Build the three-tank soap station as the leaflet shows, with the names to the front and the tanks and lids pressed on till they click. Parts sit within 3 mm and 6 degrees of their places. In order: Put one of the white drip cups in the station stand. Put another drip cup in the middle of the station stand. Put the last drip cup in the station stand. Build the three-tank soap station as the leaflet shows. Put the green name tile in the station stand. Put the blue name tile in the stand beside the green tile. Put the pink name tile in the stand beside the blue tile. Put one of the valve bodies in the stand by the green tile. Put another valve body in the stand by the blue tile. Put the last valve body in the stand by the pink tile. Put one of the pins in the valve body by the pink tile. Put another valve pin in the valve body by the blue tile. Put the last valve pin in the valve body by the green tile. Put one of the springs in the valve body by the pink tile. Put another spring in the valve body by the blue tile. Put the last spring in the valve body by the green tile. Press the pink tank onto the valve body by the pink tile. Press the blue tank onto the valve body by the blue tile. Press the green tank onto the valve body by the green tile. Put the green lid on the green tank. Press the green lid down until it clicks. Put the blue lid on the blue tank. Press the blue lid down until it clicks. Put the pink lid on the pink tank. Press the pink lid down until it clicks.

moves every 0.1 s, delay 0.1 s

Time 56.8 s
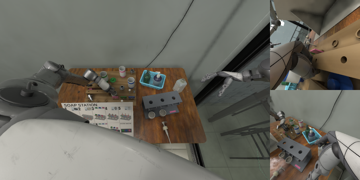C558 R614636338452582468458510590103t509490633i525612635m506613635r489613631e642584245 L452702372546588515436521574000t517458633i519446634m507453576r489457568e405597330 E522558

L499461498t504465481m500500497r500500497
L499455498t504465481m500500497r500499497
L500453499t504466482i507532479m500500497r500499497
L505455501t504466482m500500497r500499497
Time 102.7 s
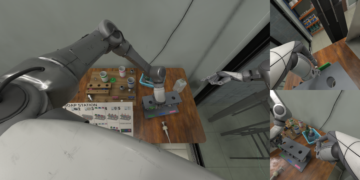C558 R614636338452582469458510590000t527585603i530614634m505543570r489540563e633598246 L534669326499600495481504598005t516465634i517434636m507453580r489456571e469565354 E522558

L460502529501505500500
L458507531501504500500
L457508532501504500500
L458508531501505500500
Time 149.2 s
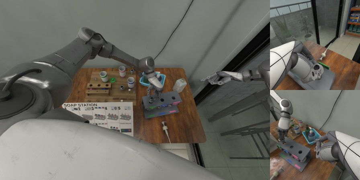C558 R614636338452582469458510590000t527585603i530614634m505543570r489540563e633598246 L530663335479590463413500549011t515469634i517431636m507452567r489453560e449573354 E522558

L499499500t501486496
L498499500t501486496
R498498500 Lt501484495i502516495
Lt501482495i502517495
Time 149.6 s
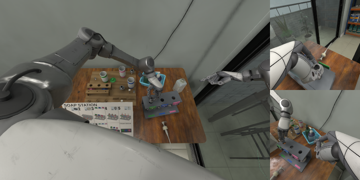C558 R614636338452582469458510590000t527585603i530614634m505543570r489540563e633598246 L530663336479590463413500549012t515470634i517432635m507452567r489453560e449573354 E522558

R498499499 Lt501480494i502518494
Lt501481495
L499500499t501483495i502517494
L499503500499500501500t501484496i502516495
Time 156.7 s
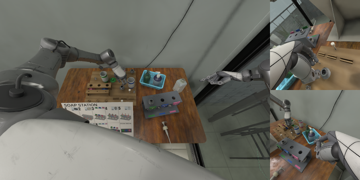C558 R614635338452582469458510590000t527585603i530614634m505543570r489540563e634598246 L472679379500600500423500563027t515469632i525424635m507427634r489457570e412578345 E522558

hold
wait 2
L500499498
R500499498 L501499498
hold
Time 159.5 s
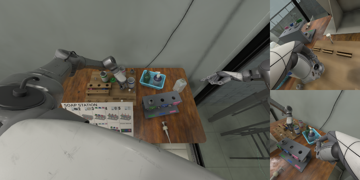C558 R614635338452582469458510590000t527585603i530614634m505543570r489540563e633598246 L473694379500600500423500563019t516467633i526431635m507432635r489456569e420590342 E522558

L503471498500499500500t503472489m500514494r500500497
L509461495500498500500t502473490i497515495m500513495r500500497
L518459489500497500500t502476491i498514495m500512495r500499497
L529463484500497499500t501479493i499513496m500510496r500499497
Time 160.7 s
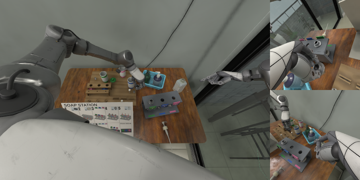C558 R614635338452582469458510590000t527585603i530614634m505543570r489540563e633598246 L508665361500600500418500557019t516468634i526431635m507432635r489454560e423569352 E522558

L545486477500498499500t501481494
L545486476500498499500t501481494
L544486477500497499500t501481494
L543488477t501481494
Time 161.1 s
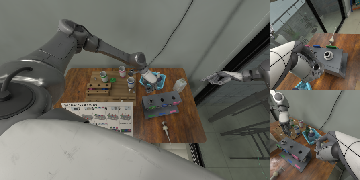C558 R614635338452582469458510590000t527585603i530614634m505543570r489540563e633598246 L527660351500600500416500554019t516467634i525431635m506433635r489454560e436565355 E522558

L541492478500498500500t501481494
L539498479500498500500t501481494
L532506483500498499500t501481494
L519513489500498499500t501481494
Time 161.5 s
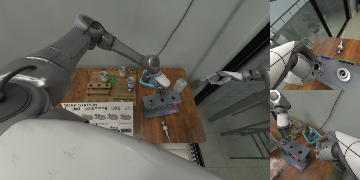C558 R614635338452582469458510590000t527585603i530614634m505543570r489540563e633598246 L545658342499600500414499551019t516467634i525431635m506433635r489454560e452563357 E522558

L508513494500498499500t500481494
Lt500481494
L498501499t500481494
Lt500481494
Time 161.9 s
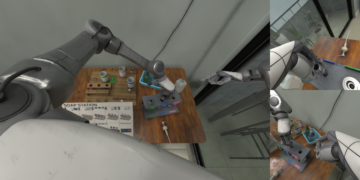C558 R613635338452582469458510590000t527585603i530614634m505543570r489540563e633598246 L551662339500600500413500549019t516467634i525431635m506433635r489454560e458567356 E522558

L499499499501500500500t500481494
Lt500481494
Lt500481494
Lt500481494
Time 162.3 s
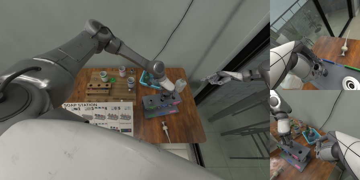C558 R614635338452582469458510590000t527585603i530614634m505543570r489540563e633598246 L551662339500600500413500549019t516467634i525431635m506433635r489454560e458566356 E522558

Lt500481494
R497498499 L497499500t500481494
Lt500481494
Lt500481494
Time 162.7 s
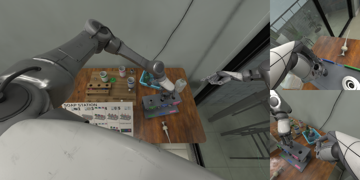C558 R613635338452582469458510590000t527585603i530614634m505543570r489540563e633598246 L551663339500600500413500549019t516467634i525431635m506433635r489454560e458566356 E522558

Lt500481494i499511497
Lt499481494
Lt499481494
L498502500498500501500t499481494
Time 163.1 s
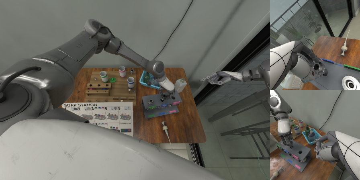C558 R613635338452582469458510590000t527585603i530614634m505543570r489540563e633598246 L551663339500600500413500549019t516467634i526432635m506433635r489454560e458566356 E522558

L498507501497500501500t499482494i498510497
R498499500 L499511500t499483495
L499514499t499483495
L499515499t499483495m501507497
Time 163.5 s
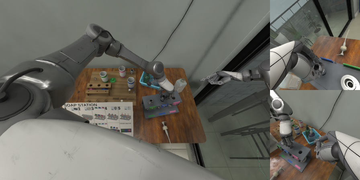C558 R613635338452582469458510590000t527585603i530614634m505543570r489540563e633598246 L551666340499600497413500549019t516468634i526432635m506433635r489454560e458570355 E522558

L498514499t499483495i498509497
L498511499t499483495
L499509499t499483495
Lt499483495
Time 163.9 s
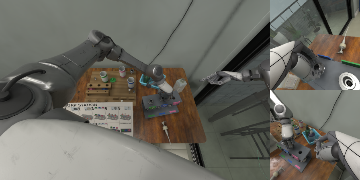C558 R613635338452582469458510590000t527585603i530614634m505543570r489540563e633598246 L550672340499600498413500549019t516468634i526432635m507432635r489454560e458575353 E522558

Lt499483495
L498499500t499482494
Lt499482494
Lt499486496i499507498m499505498
Lt500496499i500503499m500502499
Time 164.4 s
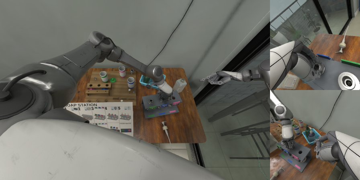C558 R613635338452582469458510590000t527585603i530614634m505543570r489540563e633598246 L551673340499600498413500549019t516468634i526432635m507432635r489454560e459576353 E522558

Lt500501500i500499500m501500500
Lm501500500
Lt500501500m500499500
Li500499500
Lt500503500i500497500m500497500
Lt499507500i500493500m500492500r500501503
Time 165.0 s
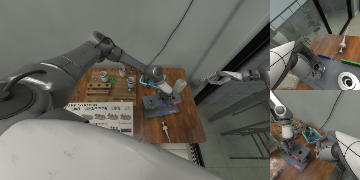C558 R613635338452582469458510590000t527585603i530614634m505543570r489540563e633598246 L550673340499600498413500549024t515470634i526430635m507431635r489454560e459576353 E522558

Lt499507500i499493500m500491500r500502506
Lt499504500m499494500r500503507
Li500498500r500502507
Lr500501505
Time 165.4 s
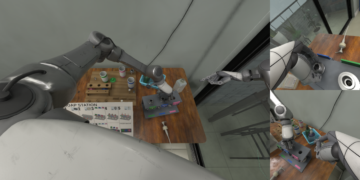C558 R613635338452582469458510590000t527585603i530614634m505543570r489540563e633598246 L550673340499600498413500549038t514477634i525422635m507422635r489456566e459576353 E522558

hold
L499498499
L499495499r500500501
L499486499
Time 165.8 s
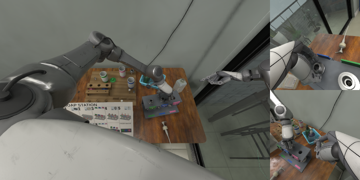C558 R613635338452582469458510590000t527585603i530614634m505543570r489540563e633598246 L551673340499600498413500549039t514477634i526422635m507422635r489457570e459576353 E522558

L498477501500498500500
L493474508500492500500
L487477517500486500500
L478483529500484500500
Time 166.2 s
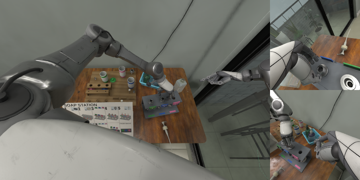C558 R613635338452582469458510590000t527585603i530614634m505543570r489540563e633598246 L550665341499600498410500544038t514477634i526422635m507422635r489457571e456569355 E522558

L472488539500485500500
L469492544500486500500
L469495544500486500500
L469496544500485500500
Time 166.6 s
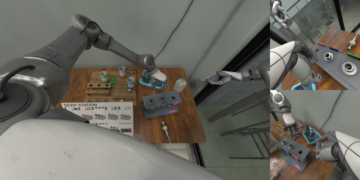C558 R613635338452582469458510590000t527585603i530614634m505543570r489540563e633598246 L540660357499600498403500523038t514477634i526422635m507422635r489457571e445562357 E522558

L469496544501485500500
L469496544501484500500
L469496544501484500500
L469496544501484500500
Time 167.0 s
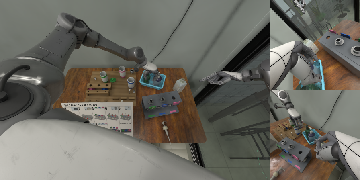C558 R613635338452582469458510590000t527585603i530614634m505543570r489540563e633598246 L527658376500600498400500501038t514477634i526422635m507422635r489457571e434561356 E522558

L469497544501484500500
L470496544501484500500
L470496544501485500500
L470496543501485501500
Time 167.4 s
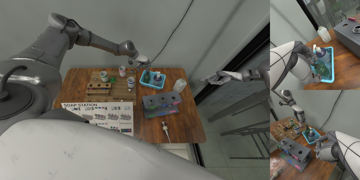C558 R613635338452582469458510590000t527585603i530614634m505543570r489540563e633598246 L514657395500600498403500477038t514477634i526422635m507422635r489457571e427561355 E522558

L470497543501484501500
L471501541501483500500
L473508538501482500500
L478519532501482500500
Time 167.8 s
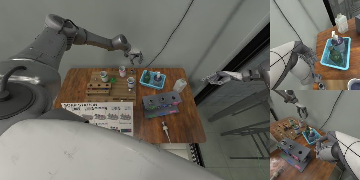C558 R613635338452582469458510590000t527585603i530614634m505543570r489540563e633598246 L502657414500600498411499455038t514477634i526422635m507422635r489457571e425562354 E522558

L484528524501482501500
L489535515502483501500
L495536507502485501500
L498533501502489500500
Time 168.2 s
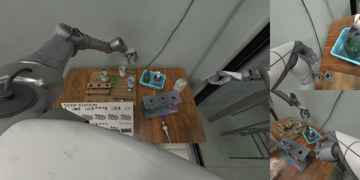C558 R613635338452582469458510590000t527585603i530614634m505543570r489540563e633598246 L494668426500600498425499434038t514477634i526422635m507422635r489457571e429570353 E522558

L500526498501492500500
L501515498
hold
L500499498
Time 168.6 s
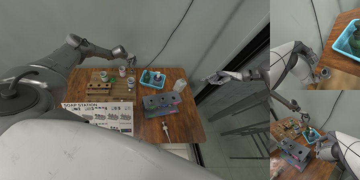C558 R613635338452582469458510590000t527585603i530614634m505543570r489540563e633598246 L494679426501600499434499425038t514477634i526422635m507422635r489457571e434579351 E522558

hold
hold
hold
R500499499 L501499498
R501499498 L502499498
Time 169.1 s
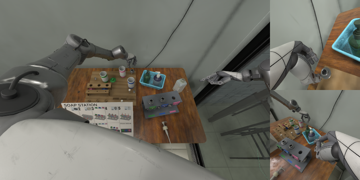C558 R613635338452582469458510590000t527585603i530614634m505543570r489540563e633598246 L494679426500600499434500425038t514477634i526422635m507422635r489457571e434579351 E522558

L501498498
hold
R499499499
hold
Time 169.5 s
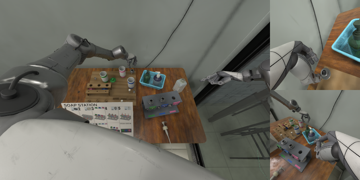C558 R614635338452582469458510590000t527585603i530614634m505543570r489540563e633598246 L494679426500600499434500425038t514477634i526422635m507422635r489457571e434578351 E522558

L500506498
L500517498501499500500
L499526498
L499528499
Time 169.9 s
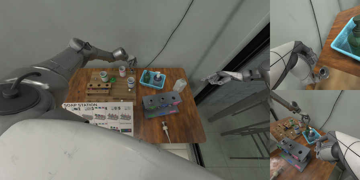C558 R614635338452582469458510590000t527585603i530614634m505543570r489540563e633598246 L494684426500600500434500425038t514477634i526422635m507422635r489457571e436582350 E522558

L499524499
L499517498
L499510497
hold
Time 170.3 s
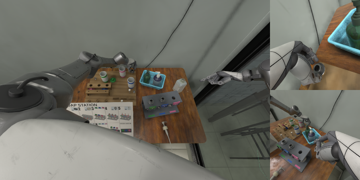C558 R614635338452582469458510590000t527585603i530614634m505543570r489540563e633598246 L494694426500600500434500425038t514477634i526422635m507422635r489457571e442595344 E522558

hold
hold
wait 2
L499497497
hold
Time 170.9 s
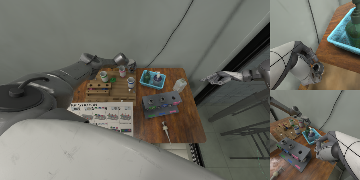C558 R614635338452582469458510590000t527585603i530614634m505543570r489540563e633598246 L494694426500600500434500425038t514477634i526422635m507422635r489457571e443597343 E522558

hold
hold
Lt501497500i500504500m500503500
Lt501493500i500507500m500506500
Lt502490500i500510500m500509500
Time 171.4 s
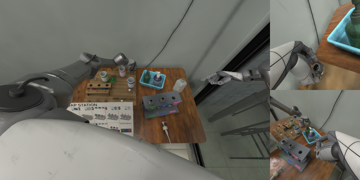C558 R614635338452582469458510590000t527585603i530614634m505543570r489540563e633598246 L494694426500600500434500425037t514476634i526423635m507422635r489457571e443596344 E522558

Lt501496500i500505500m500504500
Lt501497500i500504500m500505500
Lt500495499i499504499m500502499
Lt502479493i498511496m500509496r500499498
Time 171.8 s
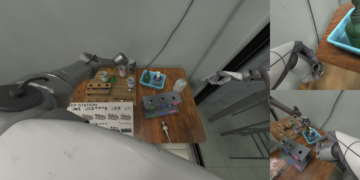C558 R614635338452582469458510590000t527585603i530614634m505543570r489540563e633598246 L494694426500600500434500425023t515470634i526430636m507430635r489457571e443596344 E522558

Lt504466486i497517494m499515493r500500497
L500492498500501500500t504467486r500500497
L500480498500502500500t503470489m499513495r500500497
L499466498500504500500t502477492i498512496m500510496r500500497
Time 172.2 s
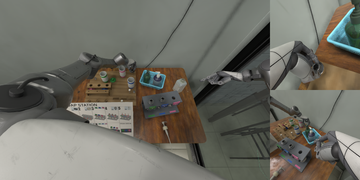C558 R614635338452582469458510590000t527585603i530614634m505543570r489540563e633598246 L494693426500600500434500425019t516467634i526432635m506432634r489457569e442595344 E522558

L499454498500508500500t501480493i498511497m501508497r500500497
L499446498499511500500t501480493r500499497
L499442498499512500500t501480493r500499497
L501442497499512500500t501481494i499511497r500499497
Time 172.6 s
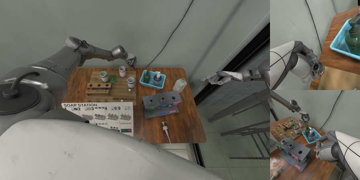C558 R614635338452582469458510590000t527585603i530614634m505543570r489540563e633598246 L494676426500600501427501432019t516467634i525432635m507432634r489456565e432578351 E522558

L503443496499513500500t501482494i499510497m499508497r500499497e488467505
L509447489499515500500t501482494
L518454480499516500500t501483495i498509497m500507498r500499498
L528466470499516500500t500484495r500498499
